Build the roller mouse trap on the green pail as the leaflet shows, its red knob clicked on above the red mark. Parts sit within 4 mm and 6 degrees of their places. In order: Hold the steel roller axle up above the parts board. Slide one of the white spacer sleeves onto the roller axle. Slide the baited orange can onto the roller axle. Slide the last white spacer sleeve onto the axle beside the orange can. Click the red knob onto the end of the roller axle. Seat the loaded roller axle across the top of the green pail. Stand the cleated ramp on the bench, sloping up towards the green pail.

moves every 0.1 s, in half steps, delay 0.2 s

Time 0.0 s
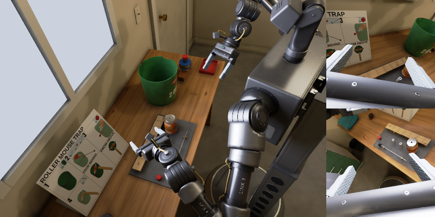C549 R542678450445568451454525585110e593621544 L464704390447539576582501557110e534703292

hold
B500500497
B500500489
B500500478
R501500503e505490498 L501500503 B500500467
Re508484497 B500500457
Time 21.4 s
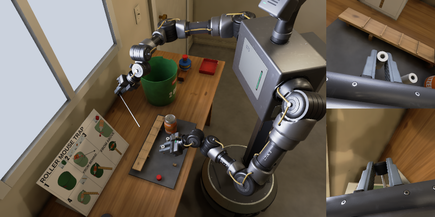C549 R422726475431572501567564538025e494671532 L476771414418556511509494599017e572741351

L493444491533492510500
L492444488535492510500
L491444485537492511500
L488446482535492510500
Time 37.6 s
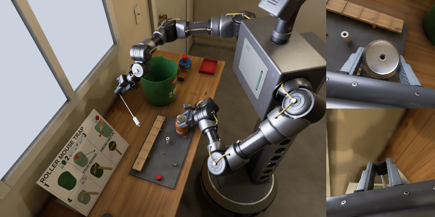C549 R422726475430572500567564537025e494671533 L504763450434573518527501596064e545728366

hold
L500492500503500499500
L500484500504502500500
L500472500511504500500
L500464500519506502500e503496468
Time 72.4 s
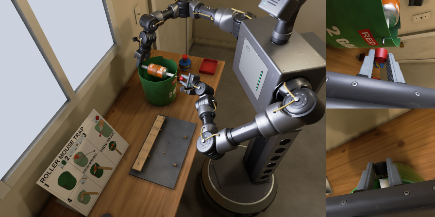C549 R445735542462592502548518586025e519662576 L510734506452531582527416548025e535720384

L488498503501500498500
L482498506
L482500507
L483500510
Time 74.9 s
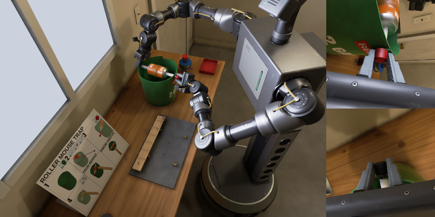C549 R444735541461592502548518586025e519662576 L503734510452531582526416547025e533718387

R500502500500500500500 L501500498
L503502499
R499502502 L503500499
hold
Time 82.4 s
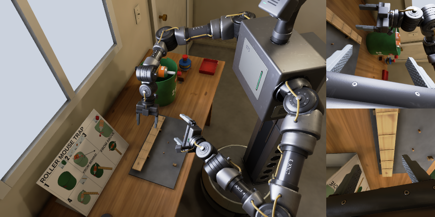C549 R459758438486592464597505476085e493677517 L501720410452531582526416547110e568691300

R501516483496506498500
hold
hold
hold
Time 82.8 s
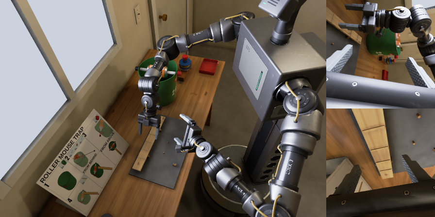C549 R460766429485591461594500465085e494683510 L501720410452531582526416547110e568691300

hold
R499506497
R499514493
R498526490
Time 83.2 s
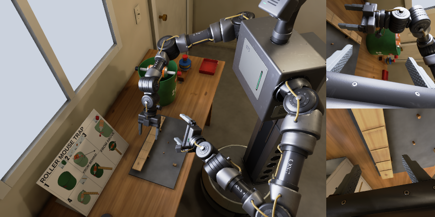C549 R460766429485591461594500465085e494684510 L501720410452531582526416547110e568691300

R495534487500502500500
R494540484
R494540484
R494538482
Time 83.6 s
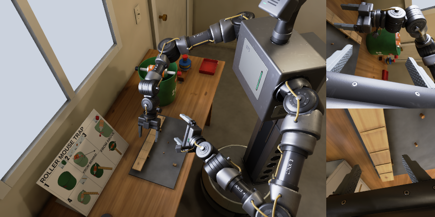C549 R460771427485591461593500464085e495688506 L501720410452531582526416547110e568691300

R496536485
R497530488
R497518492
R499510497
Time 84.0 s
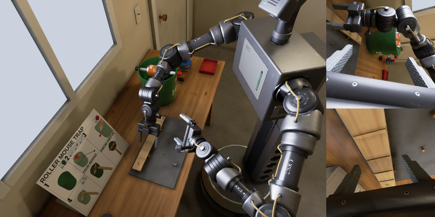C549 R459778424485591461593500464085e497691501 L501720410452531582526416547110e568691300

hold
hold
R500500500500500500460
R500500500500500500460
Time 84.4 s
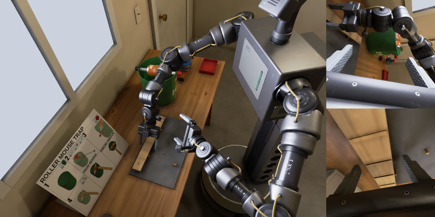C549 R458781423485591461593500464085e497693499 L501720410452531582526416547110e568691300

R500500500500500500460
R500500500500500500474
hold
hold
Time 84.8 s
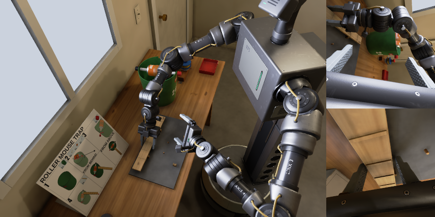C549 R458781423485591461593500464052e497693499 L501720410452531582526416547110e568691300

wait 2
R500490500500500500490
R500478500
R499454502
R502434505
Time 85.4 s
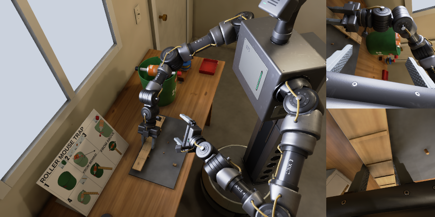C549 R458780423485591461593500464047e497692500 L501720410452531582526416547110e568691300

R501410507e480444531
R502400510e480438531
R503388514e481432533
R505390519e485436535 L501498503
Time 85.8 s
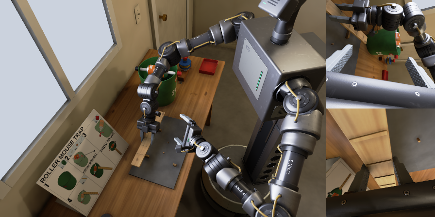C549 R458769424485591461593500464047e495686504 L501720410452531582526416547110e568691300

R505390524e488434538 L499494513500504504500
R506394533e491434542 L499490528502508510500
R507394540e495434548 L498480551504514517500e466512523
R509396545e497436547 L498472571503518523500
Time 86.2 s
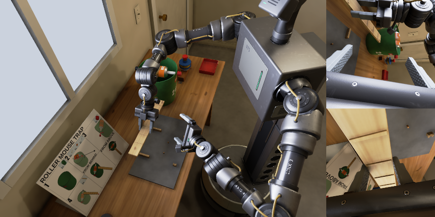C549 R459744428484591461593501464047e491669513 L501719411453530583528416547110e566692301

R510402552e505440554 L498466586502522527500
R513406562e506442561 L498466592502524527500
R512408568498500499500 L496464596499526528500
R516418574498500499500e519444578 L498468601495526526500
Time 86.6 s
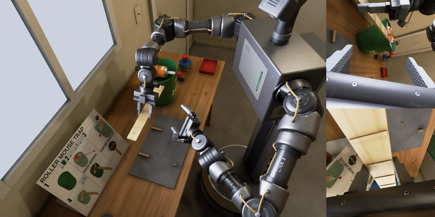C549 R461726436484591461593501464047e491660521 L501715424459523588544420541110e558695306

R515418578493498501500e529442591 L495460602490524528500
R517426583491498501500e536452598 L496464605486522527500
R519432588488498502500 L496466605482518527500
R518438590488498503500 L495466604480514526500
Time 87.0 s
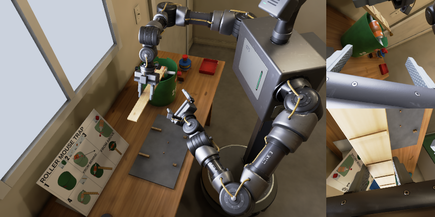C549 R463708451484590459593500464047e495648536 L500707444471518594565432533110e543696320

R519446593490498504500 L494468602477510527500
R518452595490498504500 L493470597476504527500
R519458597488498503500 L491470592474500526500
R520464600488498503500 L490470589474496526500e441418607
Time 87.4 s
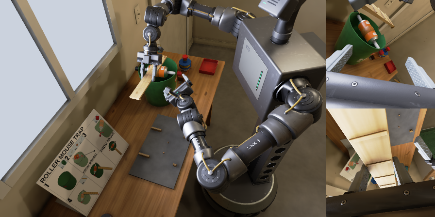C549 R467696469482586452594500465047e504645557 L499701465478526594580450533110e526688338

R521470603488498503500 L491472587473494528500e450414607
R522476605488498502500 L491472583473492528500
R522482605488498503500 L489474576476490527500
R521488604488498503500 L490474570478490526500
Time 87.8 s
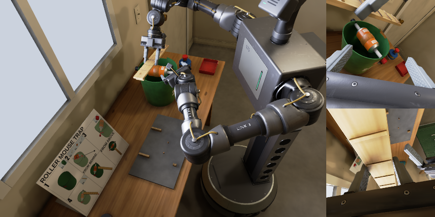C549 R471688489480581444594500466047e520646576 L497695484470538588587473541110e514673359

R522494605488498503500 L492480553482492521500
R522500607488498503500 L496486535489494515500
R522508605490498504500 L498494514495496507500
R521514604490498504500
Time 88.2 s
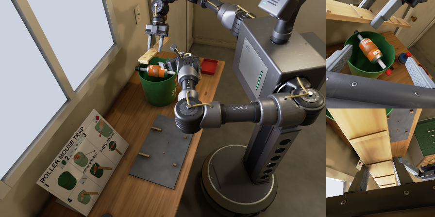C549 R475686511480575437595499468047e538650590 L495690498458545579587495549110e511659380

R520520600488498503500
R520526600488500503500
R520534600488500503500
R519540597488498503500
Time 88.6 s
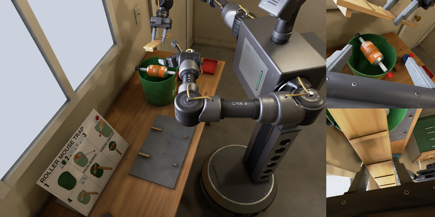C549 R480689535478568430595499470047e558654599 L494689500455545577586499551110e511657384

R519550593488498503500 L500500500
R518558590488498503500
R517566583487498505500
R515572576487498505500
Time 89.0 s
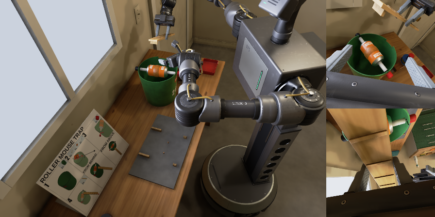C549 R484696552478561424596499471047e564655601 L495689500455545577586499551110e511657384

R514582569488498503500
R513588562488500503500
R507594549487500505500
R508598538487498505500
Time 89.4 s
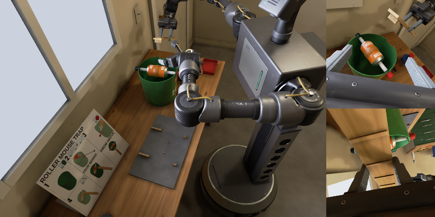C549 R488713570477551417596499473047e561658600 L495689500455545577586499551110e511657384

R505598528490498504500e462542486
R504594521490498502500e472550484
R505572513493500501500
R504548506495500502500
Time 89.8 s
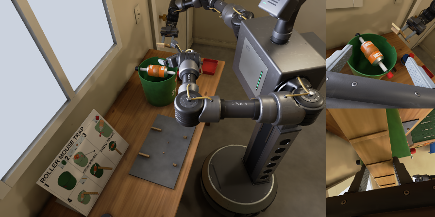C549 R489733578476543413597500474047e553667597 L494689500455545577586499551110e511657384

R501522503
hold
hold
hold
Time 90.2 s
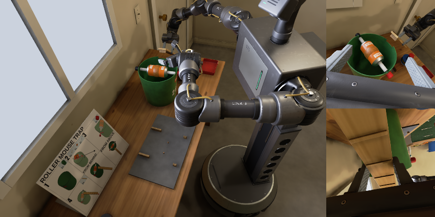C549 R490742579476539411597500474047e551672595 L494689500455545577586499551110e511657384

R499500497
hold
hold
R501502494
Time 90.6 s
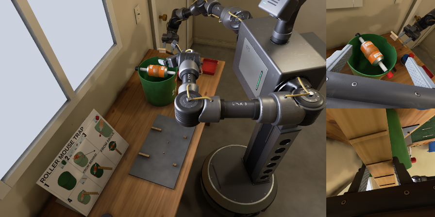C549 R489742579476539411597500474047e551672595 L494689500455545577586499551110e511657384

R500506489
R497512481500502500500
R495516476
R498520475
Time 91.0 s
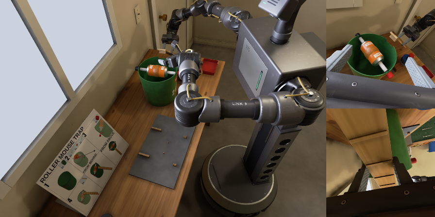C549 R489743578476539411597500474047e551673595 L494689500455545577586499551110e511657384

R498522480
R498522488
R498520495
R501520498
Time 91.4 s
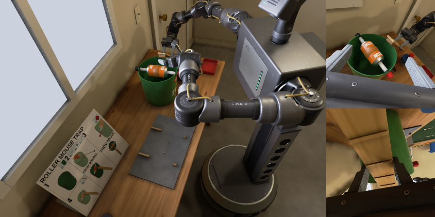C549 R488747573476539411596500473047e551677595 L494689500455545577586499551110e511657384

R501518498
R500514500
R500508500
R501504498
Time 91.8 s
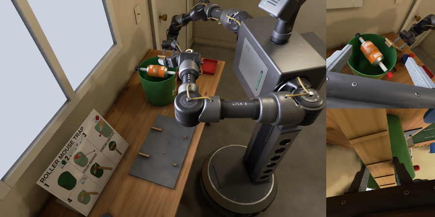C549 R488751573476539411596500473047e550679594 L494689500455545577586499551110e511657384

hold
hold
hold
R500502500501500498533
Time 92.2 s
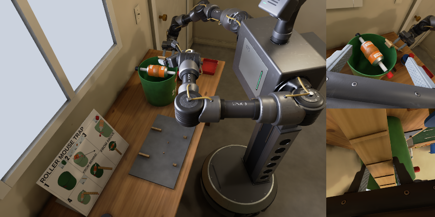C549 R488752573475539411596500473047e550680593 L494689500455545577586499551110e511657384

hold
hold
hold
hold
hold
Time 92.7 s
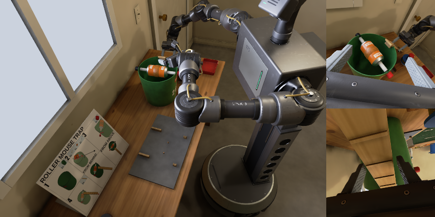C549 R488752573476540412596500473078e550680593 L494689500455545577586499551110e511657384

hold
R501494507
R506490518
R510482533
R514474543
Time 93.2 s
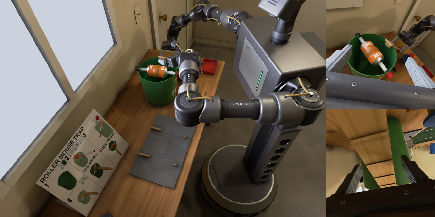C549 R489752574476540412596500473080e550680593 L494689500455545577586499551110e511657384

R515464552
R514460554
R515458552
R515460548
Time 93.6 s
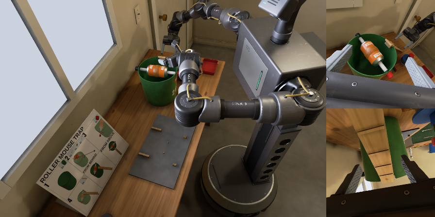C549 R492745585476540412596500473080e549675594 L494689500455545577586499551110e511657384

R510468537
R507480525
R504490510
hold
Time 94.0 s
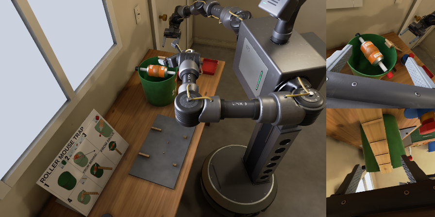C549 R494739592476540412596500473080e550673595 L494689500455545577586499551110e511657384

hold
hold
hold
hold
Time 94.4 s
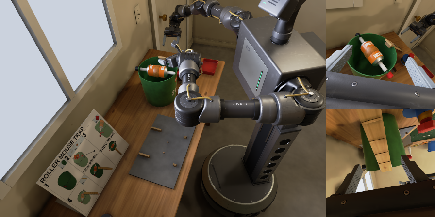C549 R494738593476540412596499473080e550673595 L494689500455545577586499551110e511657384

hold
hold
hold
hold
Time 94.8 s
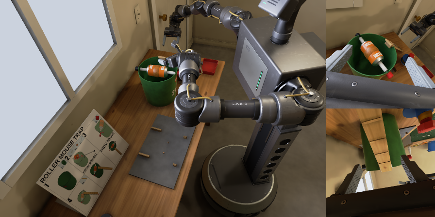C549 R494738593476540412596499473080e550673595 L494689500455545577586499551110e511657384

hold
hold
hold
hold
